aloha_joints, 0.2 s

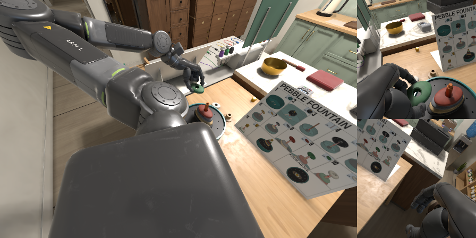R joints 93 89 -74 129 -85 67 -155, 348 -299 304, -4 13 -99, 94 33 0, 30, tips 15 24 124, 24 69 125, 6 70 125, -10 40 66, -22 40 60. L joints 68 142 -86 132 130 -34 -7, 185 446 238, 13 -44 -89, -96 -29 0, 20, tips 15 -30 123, 16 -85 126, 6 -45 63, -10 -43 56, -22 -42 51. Torso joints 386. Base. Head 75 56. Camera 5 68 605, 15 53 -83, 96 -26 0
[1.183, 2.483, -1.508, 2.297, 2.273, -0.594, -0.126, 0.21, 0.015, -0.030, 0.123, 0.016, -0.085, 0.126, 0.006, -0.045, 0.063, -0.010, -0.043, 0.056, -0.022, -0.042, 0.051, 1.620, 1.558, -1.291, 2.244, -1.485, 1.176, -2.711, 0.32, 0.015, 0.024, 0.124, 0.024, 0.069, 0.125, 0.006, 0.070, 0.125, -0.010, 0.040, 0.066, -0.022, 0.040, 0.060, 0.386, 0.000, 0.000, 0.000, 1.305, 0.983]

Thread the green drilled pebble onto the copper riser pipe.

[1.215, 2.348, -1.389, 2.290, 2.332, -0.761, -0.207, 0.05, 0.017, -0.047, 0.118, 0.017, -0.066, 0.124, 0.006, -0.045, 0.063, -0.011, -0.042, 0.056, -0.021, -0.042, 0.051, 1.620, 1.559, -1.291, 2.245, -1.486, 1.175, -2.711, 0.32, 0.015, 0.023, 0.124, 0.024, 0.069, 0.125, 0.006, 0.070, 0.125, -0.010, 0.040, 0.065, -0.022, 0.040, 0.059, 0.386, 0.000, 0.000, 0.000, 1.305, 0.983]
